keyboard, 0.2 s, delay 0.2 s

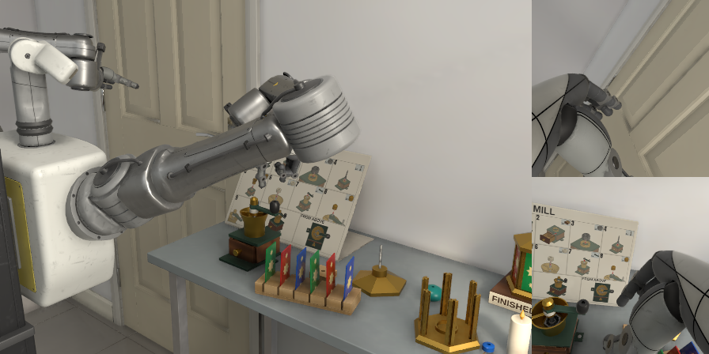R 15 432 1295, -19 92 33, 84 -2 54, 25, tips 14 22 134, 17 79 135, 7 47 80, -11 44 71. L -427 284 1784, 64 33 70, 73 2 -68, 104, tips 9 10 133, 25 -112 135, 7 -113 135, -11 -113 131. Base. Camera 690, 0 31 95, 100 0 0

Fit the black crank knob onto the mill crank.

esc
